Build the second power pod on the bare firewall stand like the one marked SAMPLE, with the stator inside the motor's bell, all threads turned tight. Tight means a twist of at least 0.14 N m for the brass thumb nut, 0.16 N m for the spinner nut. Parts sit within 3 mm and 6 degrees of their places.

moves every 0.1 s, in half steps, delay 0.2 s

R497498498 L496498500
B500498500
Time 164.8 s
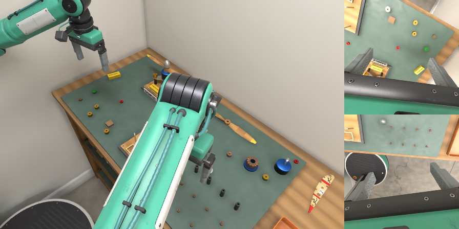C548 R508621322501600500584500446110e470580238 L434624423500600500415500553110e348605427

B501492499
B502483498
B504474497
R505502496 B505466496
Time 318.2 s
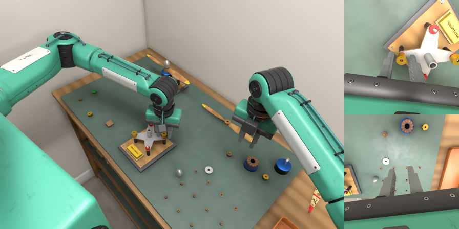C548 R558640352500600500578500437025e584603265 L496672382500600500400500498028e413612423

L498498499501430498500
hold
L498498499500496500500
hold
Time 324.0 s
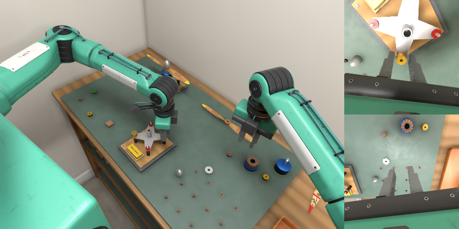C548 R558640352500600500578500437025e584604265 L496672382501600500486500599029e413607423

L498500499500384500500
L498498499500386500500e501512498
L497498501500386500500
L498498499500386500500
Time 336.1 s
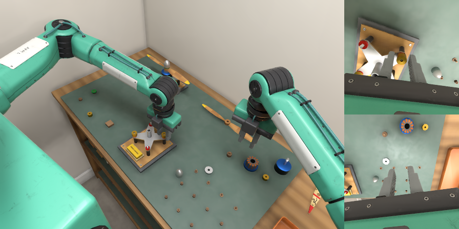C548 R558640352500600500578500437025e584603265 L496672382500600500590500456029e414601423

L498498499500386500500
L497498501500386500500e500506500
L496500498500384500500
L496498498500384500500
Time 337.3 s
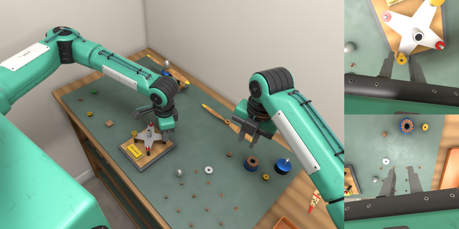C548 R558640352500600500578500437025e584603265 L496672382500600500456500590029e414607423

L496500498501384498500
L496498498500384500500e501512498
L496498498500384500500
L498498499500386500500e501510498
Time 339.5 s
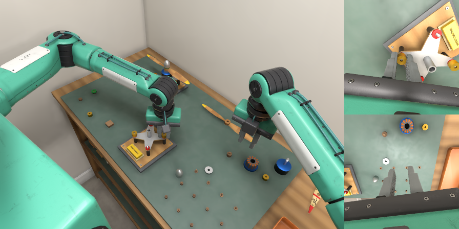C548 R558640352500600500578500437025e584603265 L496672382501600500404501526017e413610423

L497498501500614500500
L497498501500612500500e504486500
L497498501500612500500
L497498501500612500500
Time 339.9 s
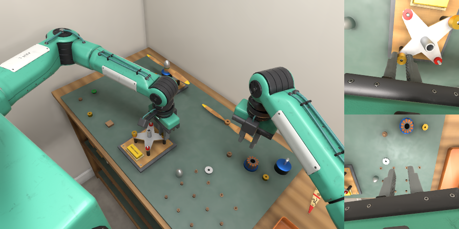C548 R558640352500600500578500437025e584603265 L496672382501600500452501588017e413607423

L497498501500612500500
L497498501500612500500e504486500
L497498501500614500500
L497498501500614500500
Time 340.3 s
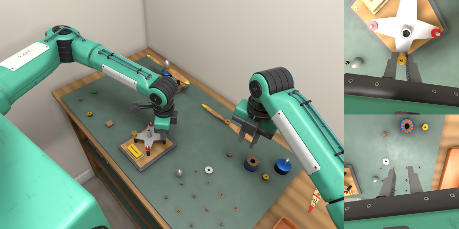C548 R558640352500600500578500437025e584603265 L496672382500600500530500595017e414605423

L497498501500612500500
L497498501500612500500e504486500
L497498501500612500500
L497498501500612500500
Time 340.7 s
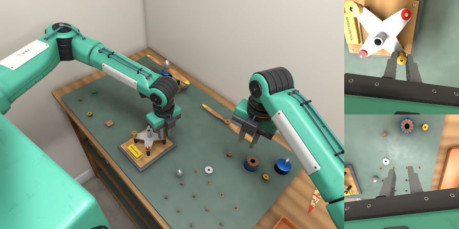C548 R558640352500600500578500437025e584603265 L496672382500600500590500544017e414603423

L497498501500612500500
L497498501500612500500e505490498
L497498501500614500500
L497498501500614500500
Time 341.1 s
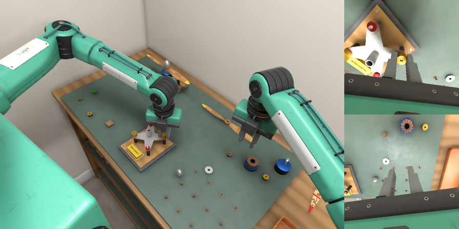C548 R558640352500600500578500437025e584603265 L496672382500600500594500466017e415601423

L497498501500612500500
L497498501500612500500e502490501
L496498500500608500500
L496498500500572500500
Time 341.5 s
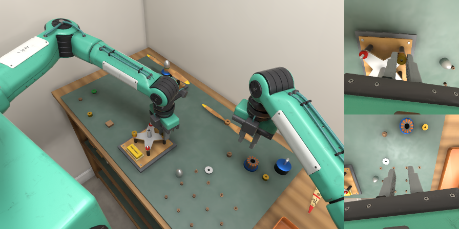C548 R558640352500600500578500437025e584603265 L496672382500600500542500409018e415599423

L496496500500530500500
hold
hold
L497496501500528500500
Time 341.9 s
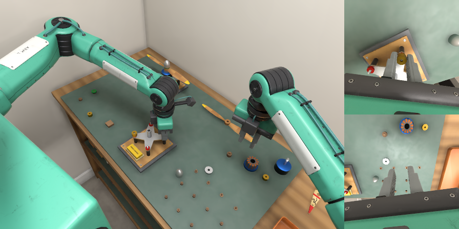C548 R558640352500600500578500437025e584604266 L496672382500600500511500401019e415599423

L497496501500552500500
L497496501500542500500
hold
L497498501501502498500
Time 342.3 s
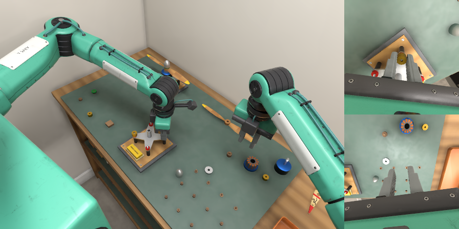C548 R558640352500600500578500437025e584604266 L496672382500600500486500401018e415599423

hold
hold
L497498501500498500511
hold
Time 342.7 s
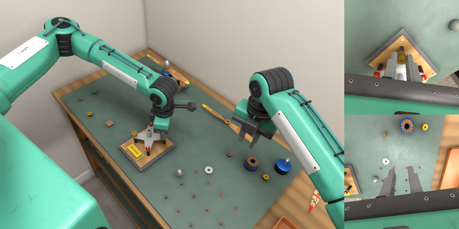C548 R558640352500600500578500437025e584604266 L496672382500600500485500401018e415599423

hold
hold
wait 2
L496484498
L496468500500498500500
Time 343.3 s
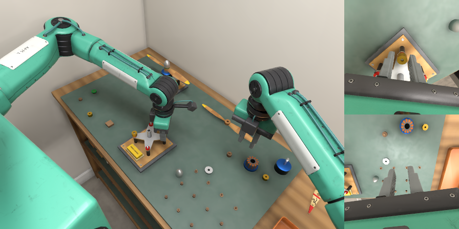C548 R557640352500600500578500437025e584604266 L496672382500600500486500401029e415599423

L487454505500486500500
L473450509500468500504e475468506
L453456519500448500500
L437468529500432500500
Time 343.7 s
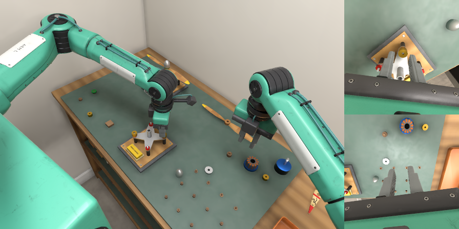C548 R558640352500600500578500437025e584604266 L494664383500600500496500400031e412594424

L425482535500420500500
L423494536500414500500
L423502536500410500500e418502509
L425506535500410500500e422500504
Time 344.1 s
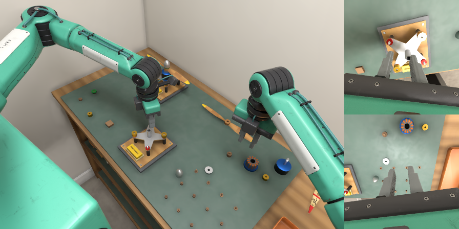C548 R557640352500600500578500437025e584605266 L480660390501600500549499413033e396592427

L426510533500410500500e417502502
L424514532499410502500
L425514535499410502500
L425514535500410500500
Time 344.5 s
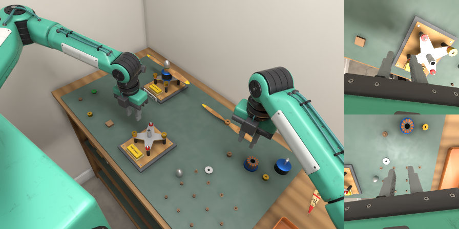C548 R557640352500600500578500437025e584604266 L465662397501600500592499460033e378593427

L426518533500412500500
L426518533500412500500e422510482
L427518531499410502500e423506480
L429520532501410503500e424508478
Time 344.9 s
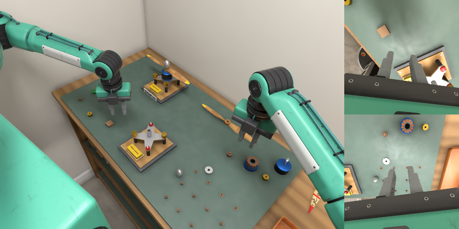C548 R557640352500600500578500437025e584604266 L449666404501600500597499522033e360596424

L429522532501410503500e427510476
L429526532500410500500e430512470
L429526532500410500500
L429526532500412500500
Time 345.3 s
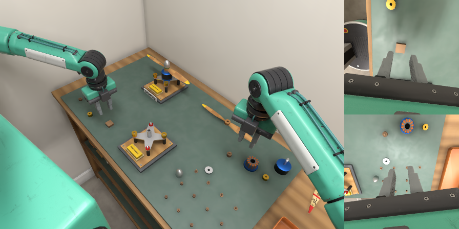C548 R557640352500600500578500437025e584604266 L435671411501600500564500577033e344598419

L431528531500420500500
L437530529500430500500
L452526521499448502500
L470520512501466503500
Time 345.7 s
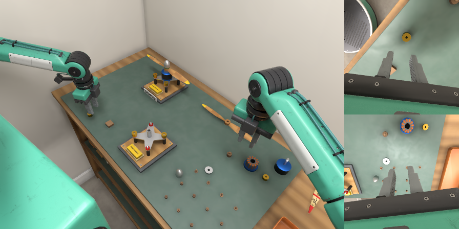C548 R557640352500600500578500437025e584604266 L421677418501600500511500599033e330600411

L487510505502484501500
L496504500
L499498497500500500500
L499498497
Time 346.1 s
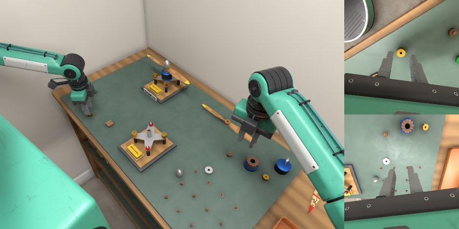C548 R557640352500600500578500437025e584604266 L416680420501600500495500600033e327601409

L499500497e505490504
L499512497
L501522498
L500532496
L499530497
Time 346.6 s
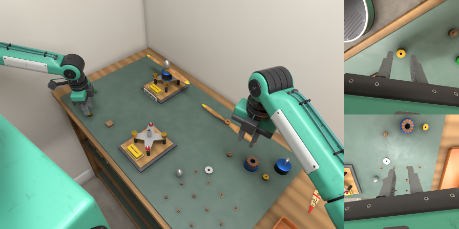C548 R557640352500600500578500437025e584604266 L416682420500600500495500600033e328600410

L499522497
L499510497
L499502497
hold
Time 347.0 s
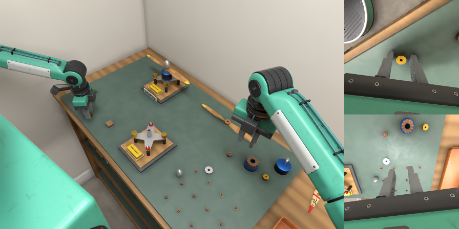C548 R557640352500600500578500437025e584604266 L416688420500600500495500600033e329602410

L499500497500500500467
hold
hold
hold
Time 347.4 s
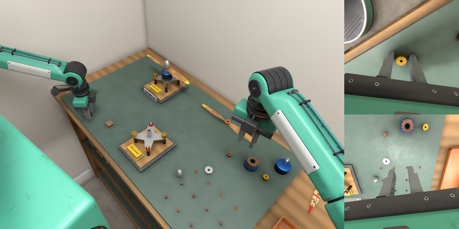C548 R557640352500600500578500437025e584604266 L416688420500600500495500600019e329602410

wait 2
L504488495500484500500
L512478493500468500500
L533466487500448500500
L552460481500432500500
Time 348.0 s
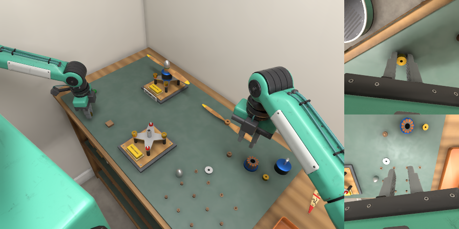C548 R557640352500600500578500437025e584604266 L417687419500600500488500599018e329602411

L569458473500420500500
L580460468500416500500e574494540
L587462467500412500500
L590464466500410500500
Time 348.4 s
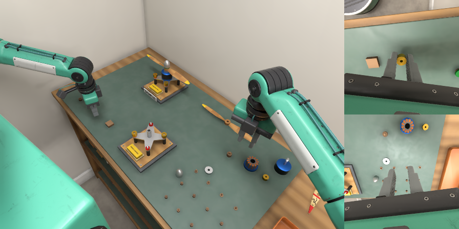C548 R557640352500600500578500437025e584603266 L428679415501600500442500582018e340601417

L588468465500410500500
L588470465500410500500
L588472465500412500500e601498525
L591474464501412498500e601496520
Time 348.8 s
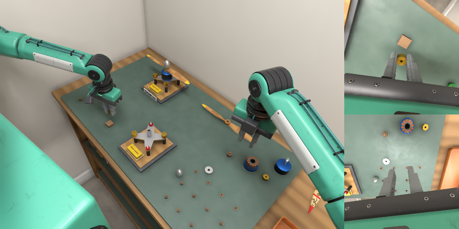C548 R557640352500600500578500437025e584603266 L447672409500600500405500531018e359602424

L590474466501410498500e602496514
L590478466500412500500
L590480466500420500500
L586486466501430498500
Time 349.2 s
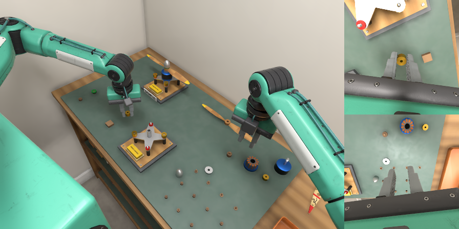C548 R557640352500600500578500437025e584603265 L466667402500600500405500469018e380601427

L566494474501448498500
L542500483501464498500
L518502491500482500500
L504500497500494500500
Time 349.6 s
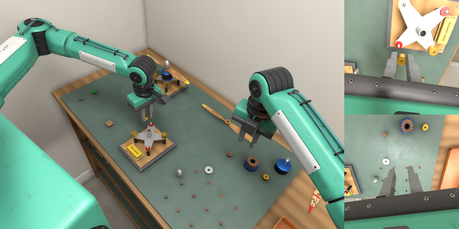C548 R558640352500600500578500437025e584603265 L482665396500600500428500431018e396603427

hold
hold
L498508499
L496518498
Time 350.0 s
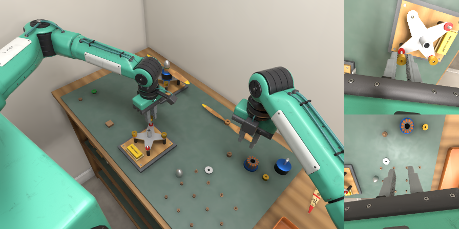C548 R557640352500600500578500437025e584603265 L484666396500600500432500427018e397603427

L496522498e503508499
L497518501501500498500e503504499
L498514499
L498510499
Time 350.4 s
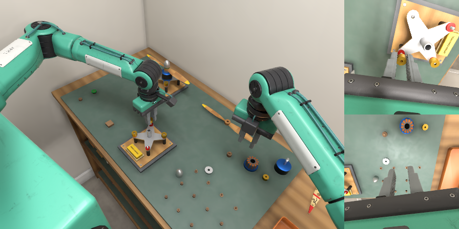C548 R558640352500600500578500437025e584603265 L483669396500600500432500427018e397604427

L498508499
L498508499
hold
hold
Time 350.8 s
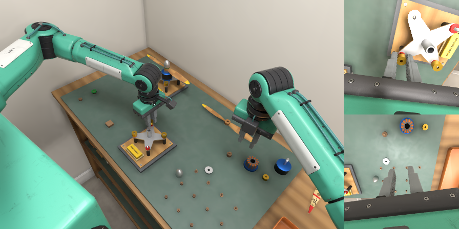C548 R557640352500600500578500437025e584603265 L484672396500600500432500427017e397605427

L498502499500546500500
L496502498500592500500
L496502498500616500500e502490501
L496502500500618500500
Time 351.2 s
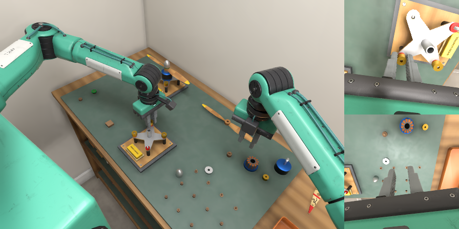C548 R557640352500600500578500437025e584603265 L484672396500600500418500442017e397605427

L496502500500618500500
L496502500500618500500e504490500
L496502500500618500500
L496502500500620500500
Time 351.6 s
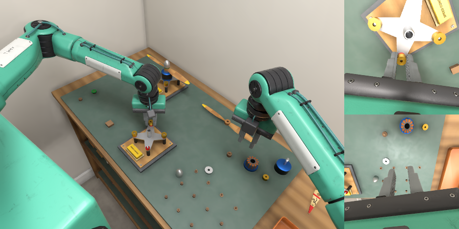C548 R557640352500600500578500437025e584604265 L483672396501600500402501521017e397603427

L497502501500618500500e503496499
L497502501500618500500
L497502501500618500500
L497502501500618500500e502492501
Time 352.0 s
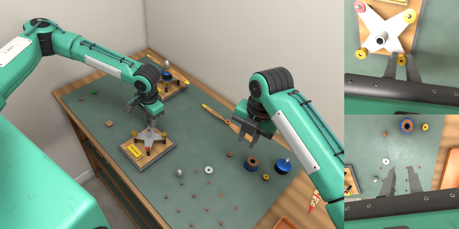C548 R557640352500600500578500437025e584603265 L483672396501600500451500587017e397601427

L497502501500618500500
L497502501500618500500
L497502501500618500500e504492500
L499502502500616500500
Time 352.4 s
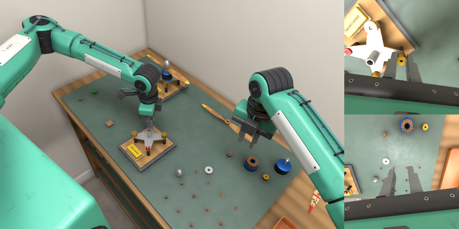C548 R558640352500600500578500437025e584603265 L483672396500600500532500595017e397600427

L499502502500616500500
L500502500500618500500e504494500
L500502500500618500500
L498502499500618500500
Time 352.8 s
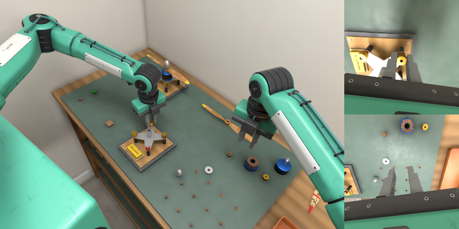C548 R557640352500600500578500437025e584604266 L483672396500600500592500540017e397598427

L498502499500616500500e504496500
L498502499500616500500
L498502499500618500500
L498502499500618500500e504500500
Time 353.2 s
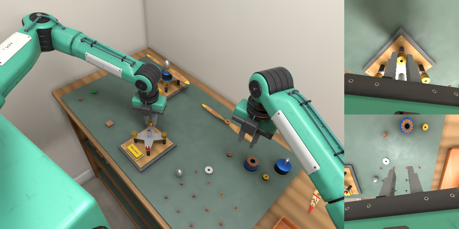C548 R558640352500600500578500437025e584603265 L483672396500600500591500458017e398596427

L498502499500616500500
L498502499500608500511e505496498
L498502499500570500500
L498500499500528500500
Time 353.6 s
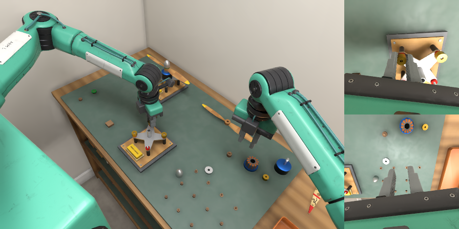C548 R557640352500600500578500437025e584603265 L484672396500600500531500405017e399596427

hold
hold
L497496496501500498500
L498498499
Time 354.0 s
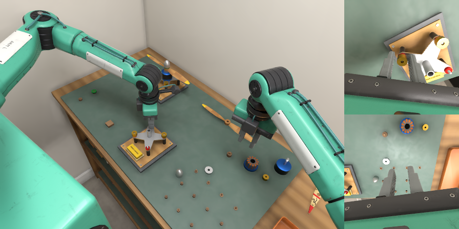C548 R557640352500600500578500437025e584603265 L484672396500600500510500400028e399596427

hold
hold
L498498499500454500500
L496498498500408500500e502506501
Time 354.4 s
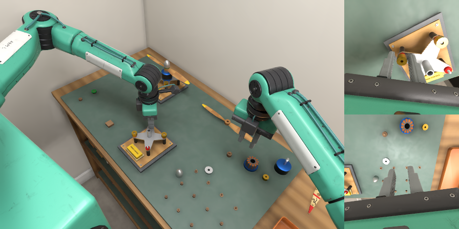C548 R557640352500600500578500437025e584603265 L484672396501600500509500400028e398596427

L496498498500386500500
L499498497500386500500e502502501
L499498497500386500500
L498500499500386500500
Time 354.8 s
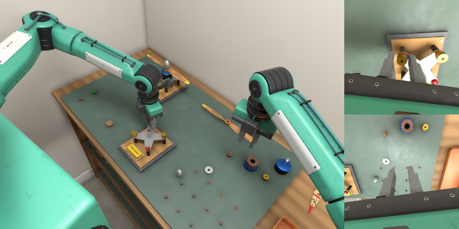C548 R557640352500600500578500437025e584603265 L483672396500600500566500425028e398597427

L498500499500384500500e500510500
L498500499500384500500
L498498499500384500500e503506499
L496498498500386500500
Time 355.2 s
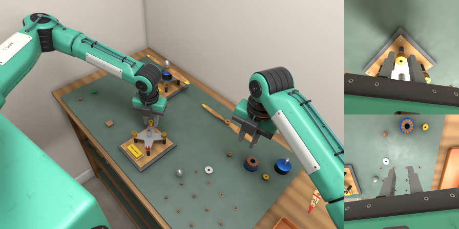C548 R557640352500600500578500437025e584603265 L484672396500600500600500497028e398598427

L496498498500386500500e500506500
L496500498500384500500
L498498499500384500500e503506499
L498496499500384500500
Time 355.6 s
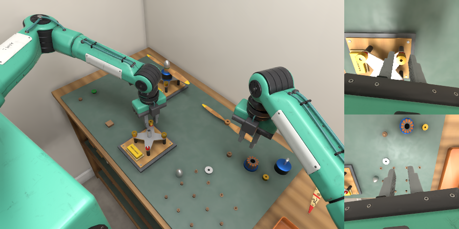C548 R557640352500600500578500437025e584603265 L483672396500600500571500571028e397599427

L498498499500384500500
L498500499500384500500e503510499
L498498499500386500500
L496500498500386500500e503506499
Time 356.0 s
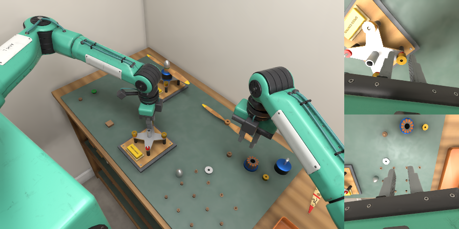C548 R557640352500600500578500437025e584603265 L483672396501600500495500600028e397601427

L496498498500386500500
L498498499500384500500
L498498499500384500500e503508499
L498500499500384500500
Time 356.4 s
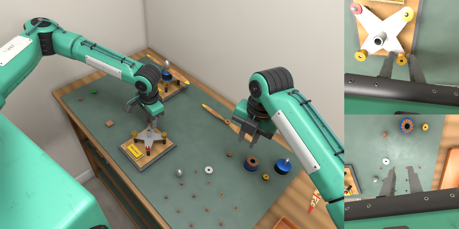C548 R557640352500600500578500437025e584603265 L483672396500600500424500565028e397603427

L498498499500386500500
L498498499500386500500e500506500
L496498498500386500500
L496498498500392500471
